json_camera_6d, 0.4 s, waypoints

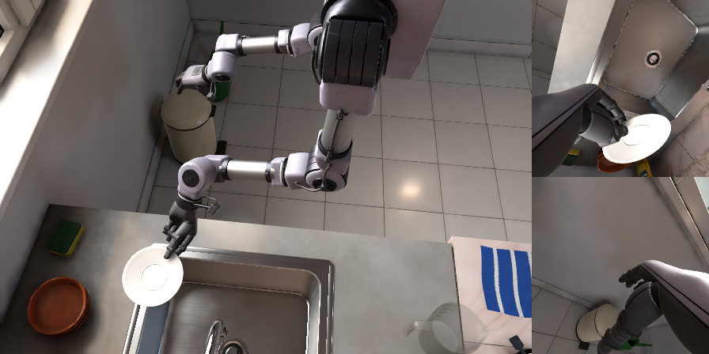R -236 -279 1541, -4 35 94, -94 -33 8, 96, tips 15 -12 123, 26 105 124, 5 106 125, -16 106 122, -40 102 103. L -243 196 1146, -53 82 -23, -12 -34 -93, 0, tips 15 -43 123, 21 -55 124, 5 -55 124, -12 -43 56, -28 -41 50. Base. Camera 2104, 0 -51 -86
{"right": {"position": [-0.236, -0.279, 1.541], "rotation": [-0.334, 0.878, -0.343, -0.942, -0.326, 0.080], "gripper": 0.096, "thumb": [0.015, -0.012, 0.123], "index": [0.026, 0.105, 0.124], "middle": [0.005, 0.106, 0.125], "ring": [-0.016, 0.106, 0.122], "little": [-0.040, 0.102, 0.103]}, "left": {"position": [-0.243, 0.196, 1.146], "rotation": [0.838, 0.469, -0.278, -0.120, -0.338, -0.933], "gripper": 0.000, "thumb": [0.015, -0.043, 0.123], "index": [0.021, -0.055, 0.124], "middle": [0.005, -0.055, 0.124], "ring": [-0.012, -0.043, 0.056], "little": [-0.028, -0.041, 0.050]}, "base": [0.000, 0.000, 0.000]}

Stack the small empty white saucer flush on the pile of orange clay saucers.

{"right": {"position": [-0.235, -0.278, 1.542], "rotation": [-0.333, 0.878, -0.342, -0.942, -0.326, 0.081], "gripper": 0.096, "thumb": [0.015, -0.012, 0.123], "index": [0.026, 0.105, 0.124], "middle": [0.005, 0.106, 0.125], "ring": [-0.016, 0.106, 0.122], "little": [-0.040, 0.102, 0.103]}, "left": {"position": [-0.242, 0.196, 1.146], "rotation": [0.838, 0.468, -0.279, -0.120, -0.340, -0.933], "gripper": 0.000, "thumb": [0.020, -0.068, 0.110], "index": [0.020, -0.043, 0.119], "middle": [0.005, -0.047, 0.120], "ring": [-0.012, -0.043, 0.056], "little": [-0.028, -0.041, 0.050]}, "base": [0.100, 0.045, -0.016]}
